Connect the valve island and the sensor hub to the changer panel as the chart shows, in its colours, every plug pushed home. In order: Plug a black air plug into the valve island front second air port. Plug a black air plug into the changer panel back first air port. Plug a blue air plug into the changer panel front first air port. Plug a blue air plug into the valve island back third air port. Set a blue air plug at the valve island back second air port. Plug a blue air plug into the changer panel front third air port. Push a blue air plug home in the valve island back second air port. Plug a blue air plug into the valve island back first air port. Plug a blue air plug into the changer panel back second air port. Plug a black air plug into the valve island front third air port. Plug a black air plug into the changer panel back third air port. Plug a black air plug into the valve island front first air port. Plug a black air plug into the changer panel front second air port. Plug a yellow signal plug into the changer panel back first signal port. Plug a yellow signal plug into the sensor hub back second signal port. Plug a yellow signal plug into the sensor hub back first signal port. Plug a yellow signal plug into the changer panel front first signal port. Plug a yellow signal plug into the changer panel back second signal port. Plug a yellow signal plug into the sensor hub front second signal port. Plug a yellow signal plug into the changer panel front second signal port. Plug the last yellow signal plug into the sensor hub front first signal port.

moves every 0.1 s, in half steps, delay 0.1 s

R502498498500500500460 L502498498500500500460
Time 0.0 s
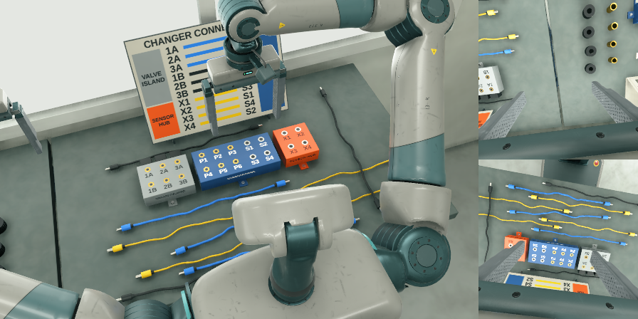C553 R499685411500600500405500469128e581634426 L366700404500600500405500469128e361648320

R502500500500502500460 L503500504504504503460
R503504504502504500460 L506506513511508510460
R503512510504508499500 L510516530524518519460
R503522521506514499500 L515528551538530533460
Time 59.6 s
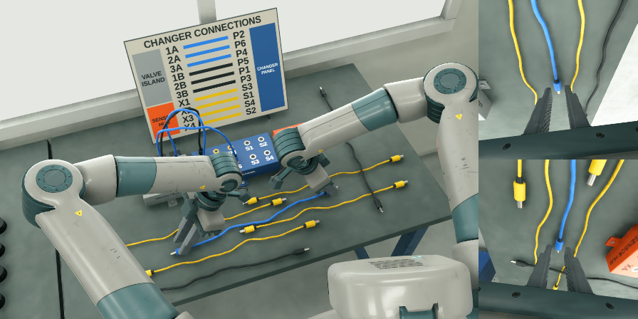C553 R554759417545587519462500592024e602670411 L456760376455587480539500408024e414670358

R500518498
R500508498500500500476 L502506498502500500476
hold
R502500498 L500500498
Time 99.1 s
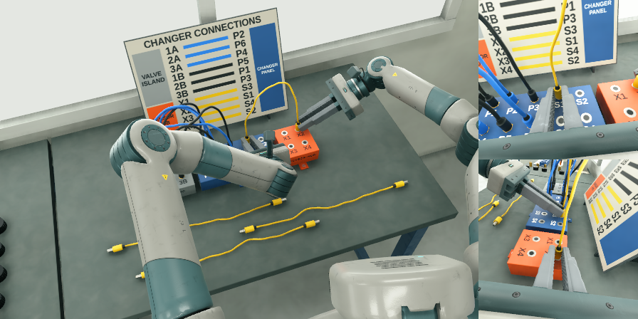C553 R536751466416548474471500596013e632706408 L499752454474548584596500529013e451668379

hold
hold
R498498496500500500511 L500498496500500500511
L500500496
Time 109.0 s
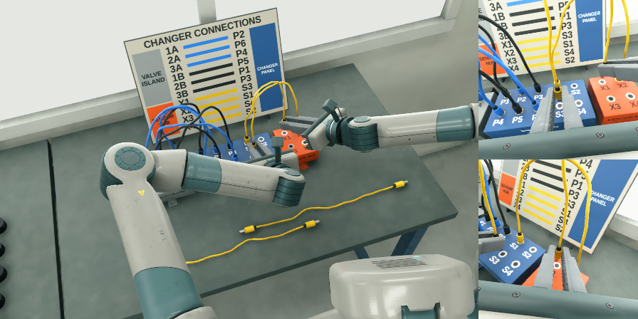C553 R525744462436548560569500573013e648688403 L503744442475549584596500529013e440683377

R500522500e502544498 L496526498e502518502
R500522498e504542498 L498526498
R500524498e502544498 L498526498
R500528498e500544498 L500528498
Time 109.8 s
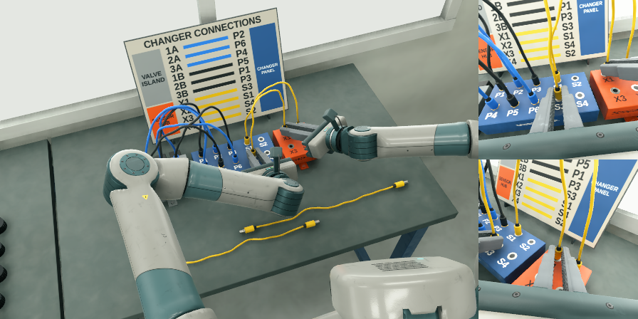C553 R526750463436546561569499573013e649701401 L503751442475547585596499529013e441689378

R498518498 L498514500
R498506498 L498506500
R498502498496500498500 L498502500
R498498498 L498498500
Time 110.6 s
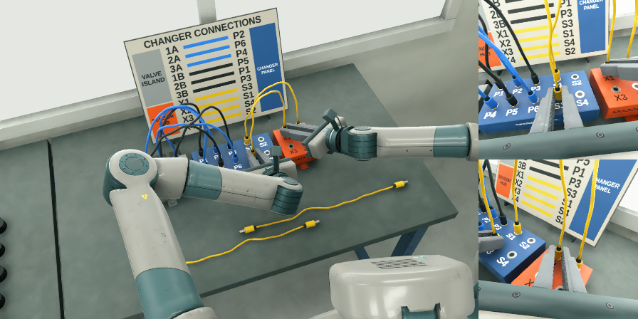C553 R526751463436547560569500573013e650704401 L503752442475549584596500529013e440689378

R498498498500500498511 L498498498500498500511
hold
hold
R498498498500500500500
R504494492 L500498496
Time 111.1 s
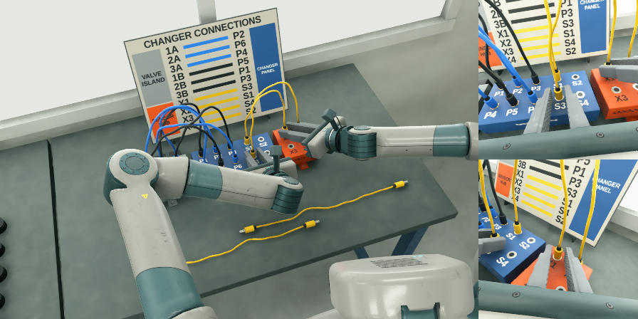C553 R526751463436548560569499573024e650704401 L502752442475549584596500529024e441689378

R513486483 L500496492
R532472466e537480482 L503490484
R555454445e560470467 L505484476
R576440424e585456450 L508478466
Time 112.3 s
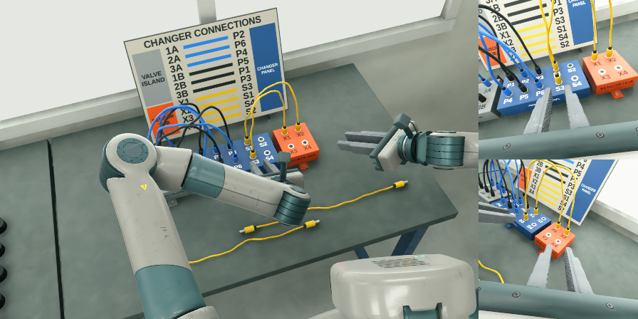C553 R563728431439556556564493576024e683685374 L506745426479557580598508520024e442676377

R598492429485470445500 L497498430447542527500e468430466
R583508446483468441500 L493504434442544529500e470430464
R570520461481466439500 L491506439442544529500
R561528473481468437500 L491510443442544529500
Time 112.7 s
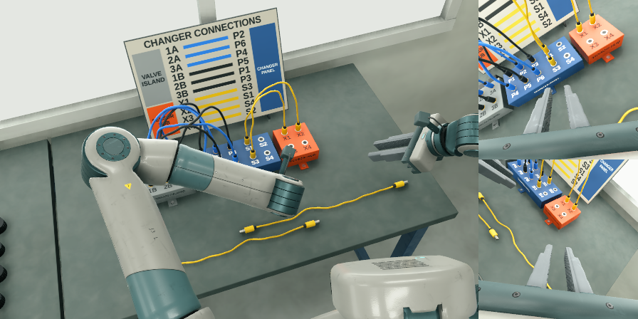C553 R577727421449573545551483584024e691680362 L506744416484572567597524497024e437666373

R555534481483468437500 L491510445442546531500
R549538488483468437500e447452561 L491512447440546531500
R544542492483468437500e437450569 L489514447440546531500
R540544498485468437500 L486514449440546531500
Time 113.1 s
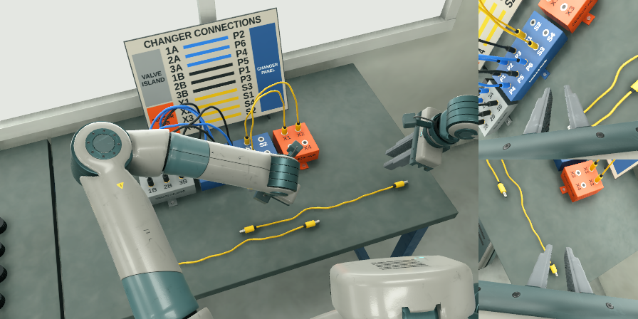C553 R587732418470590531528478593024e686674368 L505746408485588545587534464024e436658369

R538546500485470437500 L486516451442546531500
R536550502485470437500 L486516453442544531500
R534550506485470437500 L486516455442544531500
R532550508485470439500 L486516455442544531500
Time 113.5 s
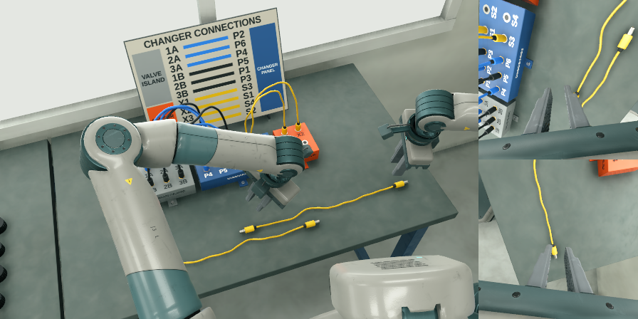C553 R594741418502598519501481598024e674667379 L503749400475595517566529431024e440657371

R530550507485470439500e398478577 L484516455442546531500
R528546507487470443500 L484516457444542529500
R524540507488474449500 L486514461451538526500
R518532505492478460500 L489510469461530520500
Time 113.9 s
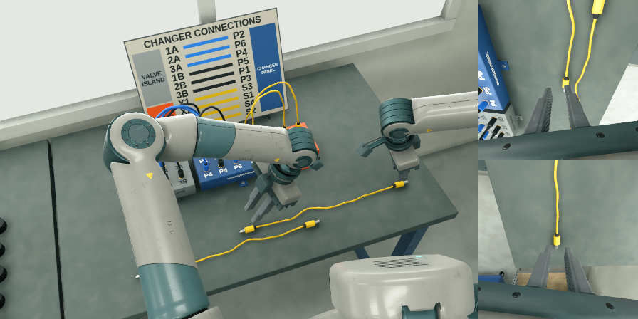C553 R599749420531594514480492598024e659664391 L500752393461592494543512410024e449660376

R512522505493484470500 L493506480473522515500
R508514500497490480500 L495504486484514509500
L496500492492508506500
hold
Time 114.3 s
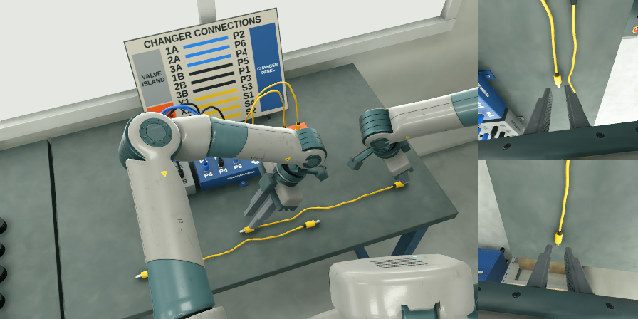C553 R601753421545588514471500596024e649664398 L499754390453587486531501405024e455663379

L498498496
hold
hold
R498512496 L498516498500500498500
R496528496500502502500 L496532500500500496500
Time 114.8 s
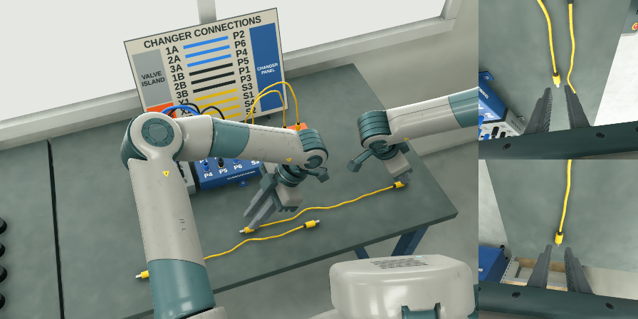C553 R601754421546587515470500596024e648664398 L499754390452586485530500405024e456664379

R496542496 L496546500
R496548496 L496550500
R498540496 L498542498
R498528496 L500530498
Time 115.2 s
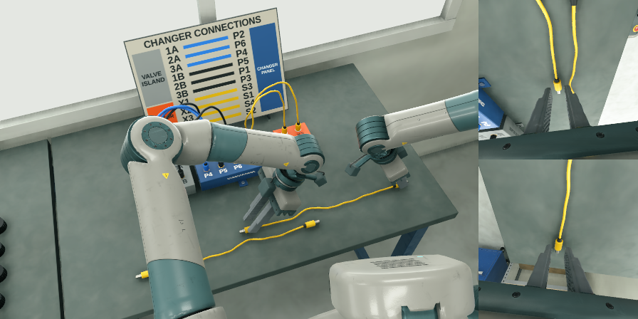C553 R601758421546588514471500596024e647668400 L499759390453587485530500405024e455668380

R498516498 L500516498
R498506498500500500476 L500508498500502500476
R498502498
hold
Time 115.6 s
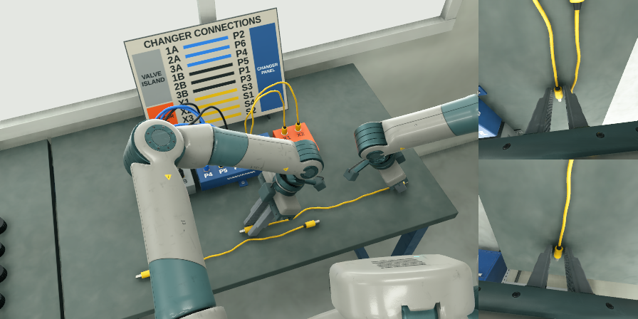C553 R601763421546588514471500596024e647670400 L499764390453587485530500405022e455671381

R498500498 L498500496500500498500
hold
hold
R498496498 L498496498
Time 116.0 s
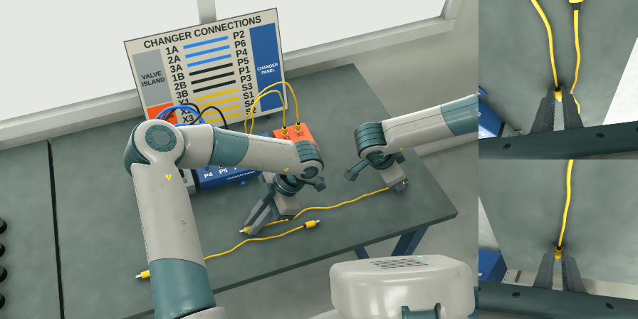C553 R601763421546588514471500596013e646670401 L499764390453587485529500404013e455671381

R498484498 L498484498
R498466500500500502500 L500466498504498498500e496470492
R493446512497500514500 L502438498514490493500
R485434525493500528500 L504416498529480485500
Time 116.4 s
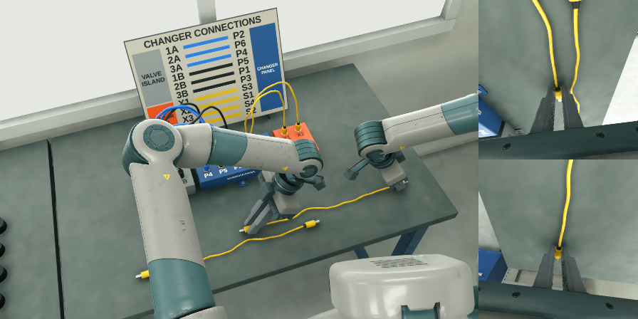C553 R600762421546588514471500596013e647670400 L499762390454587485529500404013e454669380

R478436541488500541500e560484459 L506408500541468476500
R469442553483500551500 L508410500550460470500
R463452558483500557500 L510418504554456467500
R461460560483500559500 L510426506556454465500
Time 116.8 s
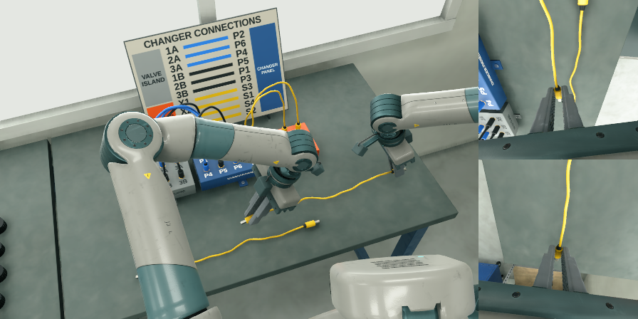C553 R598752426529595508471501596013e656666394 L500749390464593498543514411013e446657374

R457466560485500561500 L511432511558454465500
R455468558485500561500 L515436513558454465500
R449470556485500561500 L519440519558452465500
R445470555485502561500 L521442523558452465500
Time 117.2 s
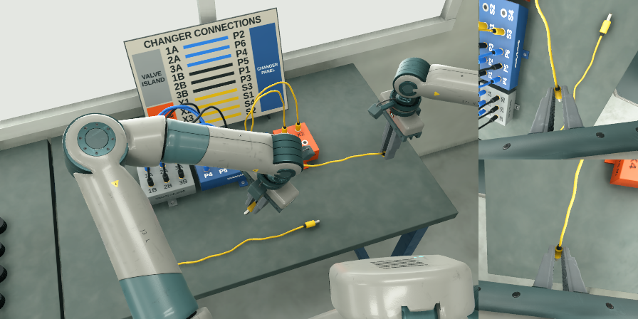C553 R591747436496600497471501596013e664671390 L502738392480596521568529433013e436648365

R437474553485502561500e500544510 L525448529558452465500
R432476549485502561500e491544516 L526450535560454465500
R426478544485500559500 L532458546560452465500
R418478542485500559500 L535462554560452465500
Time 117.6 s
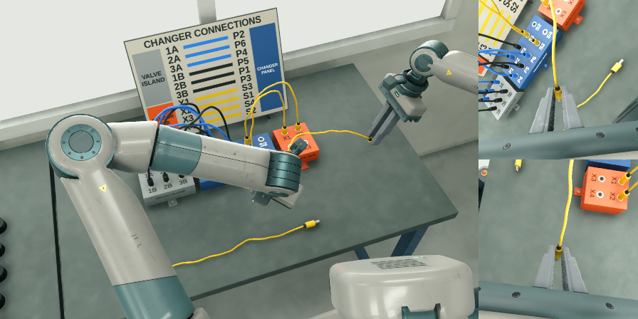C553 R582743444464592488471501596013e665678391 L506729397488587547588532464013e434644361

R410480538485500559500 L539470568558452467500
R402482535485502559500 L540480582558452467500e579528554
R394486529485502555500 L539494602556454469500e587546560
R389488521485502551500 L534506618554456471500e587558560
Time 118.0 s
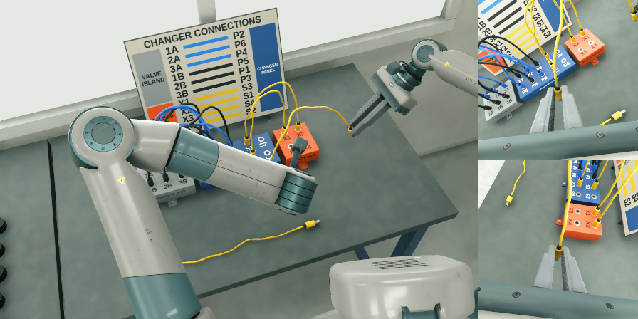C553 R568740451436575480471501596013e660687395 L511724407486571569598521498013e442645366

R391494513488502543500 L523524635545462476500
R400500505490502536500 L509540647537470482500
R416508498495500524500 L491558650525480487500e524588539
R434512493497500516500 L477568647516488493500e507580528
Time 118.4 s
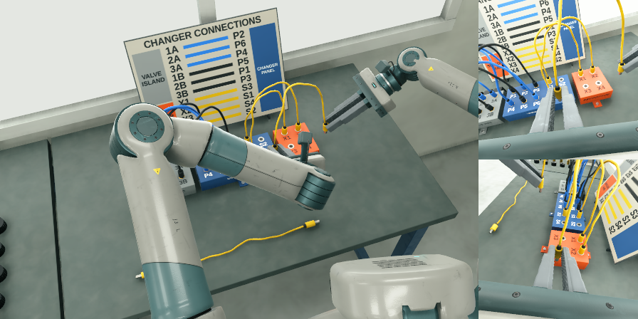C553 R553739454421556476471501596013e653697400 L516726425479555581597506521013e454655376

R450514490 L469568633
R463512488 L468562613
R475510489 L472546585
R482506491 L477532557
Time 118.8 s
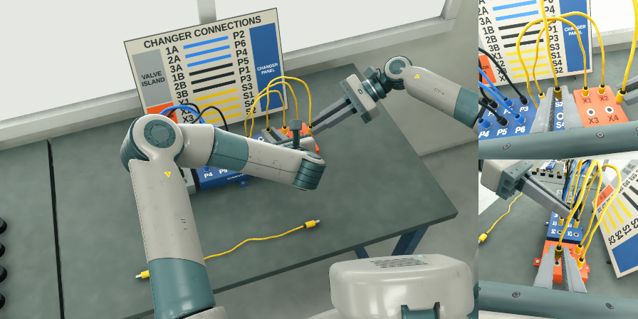C553 R542741453416548475471500596013e649701402 L513738450474549584596500529013e455667380

R490502496 L484518531
hold
hold
hold
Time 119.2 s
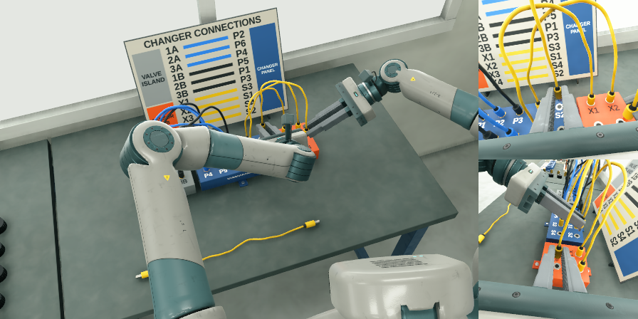C553 R540742452416548475471500596013e648702402 L510742458475549584596500529013e454671380

hold
hold
R500506500 L496508496
R500516502498500502500 L492516494e504514504
R500524502 L492526494e502518504
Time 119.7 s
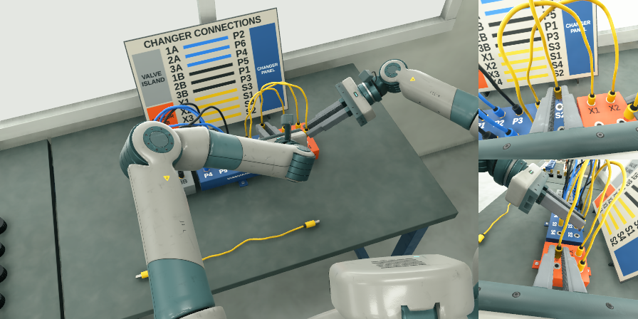C553 R540743452416548475471500596013e648702402 L510743458475549584596500529013e453671380

R498526500 L494528496e506522506
R498526498 L498528496e508524506
R498524498 L498526498502500498500e508524506
R498524498 L498526498
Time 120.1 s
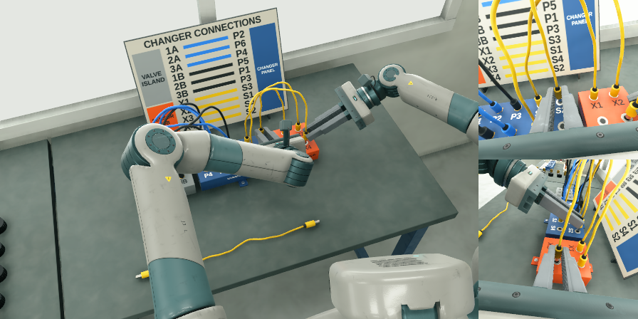C553 R540747453416547474471501596013e647705402 L509748457475549584596500529013e454674381

R498526498 L498526498
R498530496 L498530498500500500500
R498534498 L498534498
R498530498 L498530500
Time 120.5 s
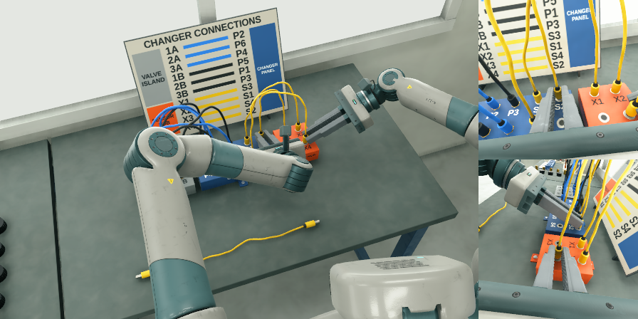C553 R540750453415546475471500596013e647707402 L509750457475547585596499529013e454677382

L498528500
R498514498 L498514500
R498506496 L498506500
R498502498 L498502500
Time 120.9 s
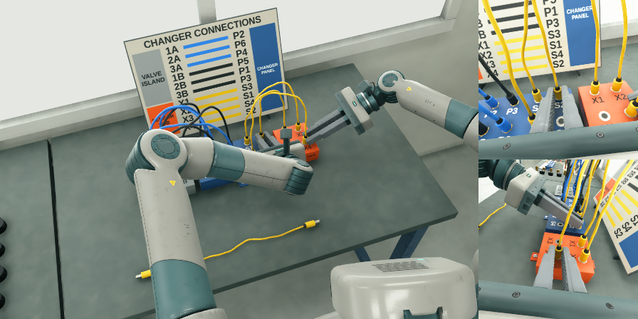C553 R540751453415546474471500596013e646709402 L509751457474546585596500529013e455679382

R498498496 L498498498
hold
hold
hold
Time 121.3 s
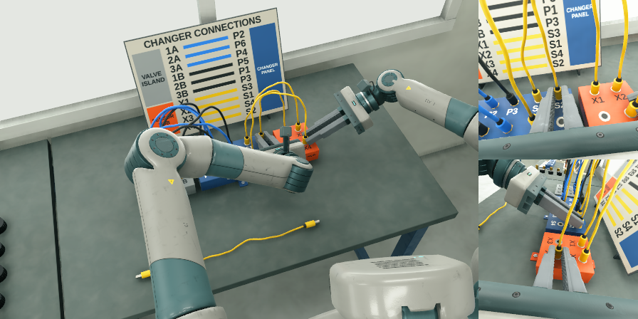C553 R540751453416547474471501596013e646708402 L509751457474548584596500529013e454678382

R498498496500500498511 L498498498498500498511
hold
L498498498
R498498498 L498498498500500500500
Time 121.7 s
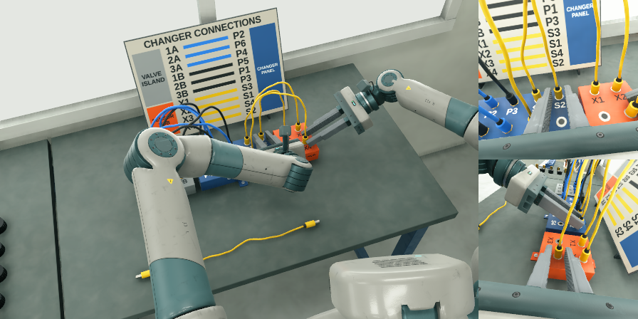C553 R540751453416547474471501596024e647707402 L509752457475548584596500529024e454678382

R502496498 L500494492
R506494500 L505488478
R516488503e500490498 L512472455e506476496
R528480505 L522454423e510464496
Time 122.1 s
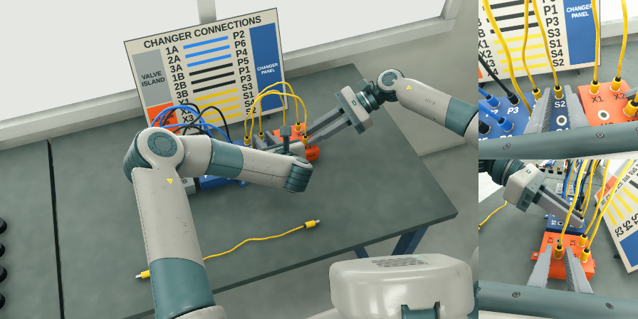C553 R541751453416548474471501596024e647707402 L509751456475548584596500529024e454677382

R538474508 L527438393e512454495
R544472506502500498500 L530428369498502502500e512444491
R546472500502500492500 L521426357492506504500e505434484
R544472492505500484500 L507428348484512507500
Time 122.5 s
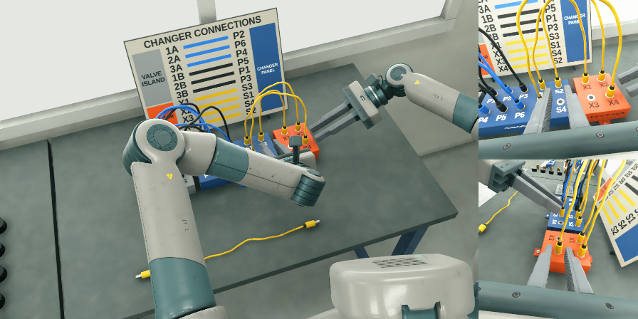C553 R547748455416548474471501596024e649705401 L514742439476549584596500528024e455670381

R535476478507500476500 L487438349471518513500
R526482461510500466500 L467452352461526518500e438420453
R517488449512500461500 L449468363453532522500e413424440
R507494438514500455500 L432482377449536524500e389432426
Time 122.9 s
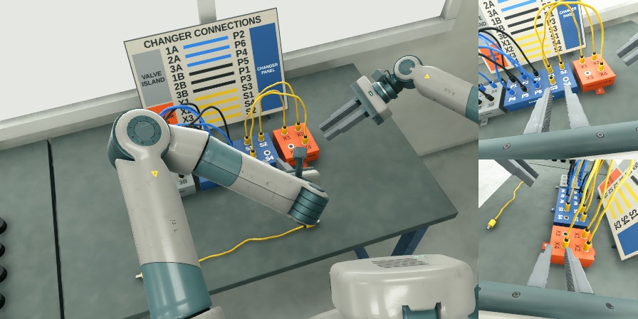C553 R552745452422557476471501596024e654698399 L514733419480557579598508519024e451658376

R501500432514500451500 L419496392445540523500e374446414
R494504428515500449500 L413506404443542523500e368464409
R488506425515500447500 L406514413441542523500
R484508423515498447500 L404520419441544523500
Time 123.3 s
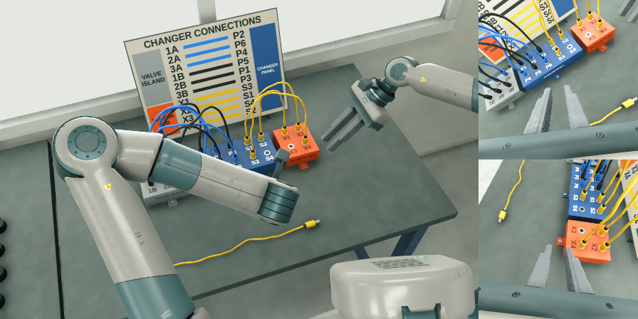C553 R553745441442579482472501596024e657685397 L501731399487578561597524490024e433648363

R480510421515498447500 L400524423441544525500
R480510421517500445500 L397528427443546525500
R478512419517500445500e407410525 L395530431445546523500e419520430
R476512419517500445500e389410527 L393534433445546523500e431524441
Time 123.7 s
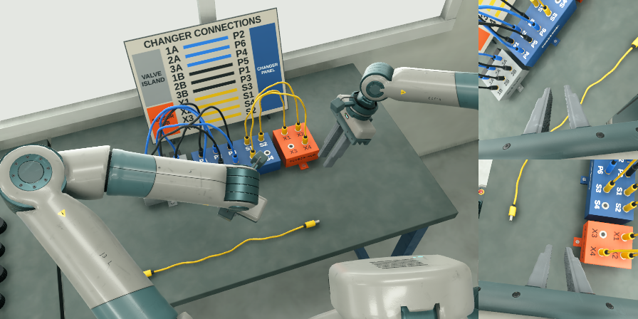C553 R550746430464593489471501596024e649672400 L487735389488591540588528463024e415648349

R476512419515500445500e371416526 L391536435445546525500e442526453
R474514417515500445500e353424525 L389538436445546525500e454530466
R474514417517500445500e339432520 L389538438447546525500e463532474
R474514417517500445500e325440513 L387540438447546525500e469532480
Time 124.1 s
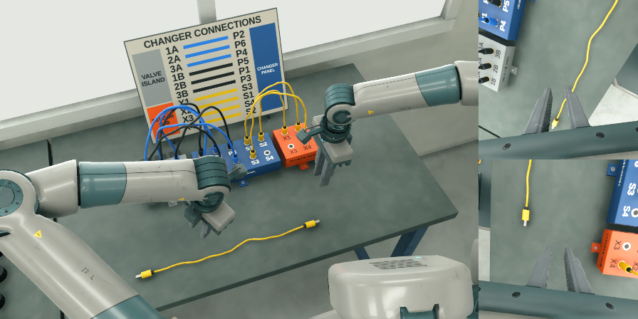C553 R545749415497600499472501596024e630658403 L467742377481598511569521431024e405652340

R474514417517500445500e314450505 L387540438447546525500
R472514417517500447500e304464496 L389540440447546525500
R474514423515500449500e310480489 L395536445451544526500
R475512431512498455500e327492481 L406532451455538524500
